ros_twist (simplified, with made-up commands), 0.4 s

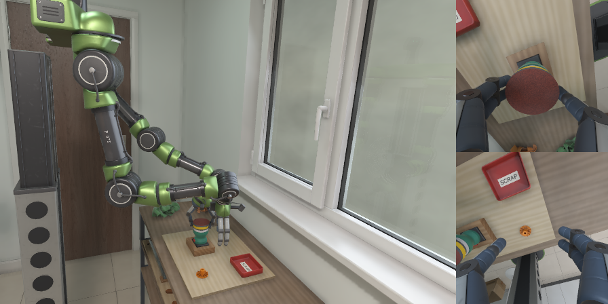R 485 -303 974, 0 0 -100, -29 -96 0, 84, tips 0 -51 145, 12 50 147, -12 50 147. L 502 -68 907, 1 1 -100, -89 46 -1, 67, tips 0 44 145, 12 -40 146, -12 -41 146. Base. Camera 19 -1214 1526, 45 87 -22, 89 -45 6

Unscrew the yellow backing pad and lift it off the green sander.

right_twist: {linear: {x: 0.000, y: 0.000, z: 0.000}, angular: {x: 0.00, y: 0.00, z: 0.00}}
right_gripper: {position: 0.084}
right_thumb: {thumb_x: 0.000, thumb_y: 0.000, thumb_z: 0.000}
right_index: {index_x: 0.000, index_y: 0.000, index_z: 0.000}
right_middle: {middle_x: 0.000, middle_y: 0.000, middle_z: 0.000}
left_twist: {linear: {x: 0.000, y: 0.002, z: 0.001}, angular: {x: 0.00, y: 0.00, z: 2.07}}
left_gripper: {position: 0.052}
left_thumb: {thumb_x: 0.000, thumb_y: 0.000, thumb_z: 0.000}
left_index: {index_x: 0.000, index_y: 0.000, index_z: 0.000}
left_middle: {middle_x: 0.000, middle_y: 0.000, middle_z: 0.000}
cmd_vel: {linear: {x: 0.000, y: 0.000}, angular: {z: 0.000}}
